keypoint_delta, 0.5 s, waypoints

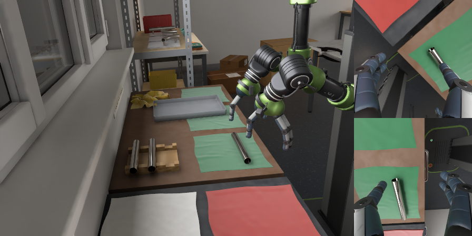R 244 488 1129, 0 100 0, 100 0 7, 112, tips 0 -65 146, 12 64 147, -12 64 147. L 253 462 873, -1 100 0, -75 0 66, 112, tips 0 65 146, 12 -64 147, -12 -64 147. Base. Camera 1370, -3 39 92, 100 7 0

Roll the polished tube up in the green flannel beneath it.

R499508499540499496461499504t500521499i500478499m500479499 L501513503527500470473499529t500477499i500521499m500521499 B500500500
